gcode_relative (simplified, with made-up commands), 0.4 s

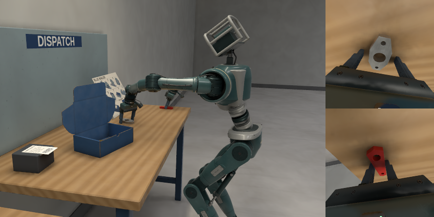R 578 -296 15, 34 10 -93, -29 96 0, 30. L 620 189 14, 21 -5 -98, 25 97 0, 87. Base. Camera -404 1679 515, 44 -87 -23, -89 -46 2

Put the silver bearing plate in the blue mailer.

T1 G91 G1 X0.0 Y0.0 Z0.0 A0.0 B0.0 C0.0 S0.0
T2 G91 G1 X0.6 Y0.5 Z1.0 A-0.2 B0.2 C0.0 S37.9
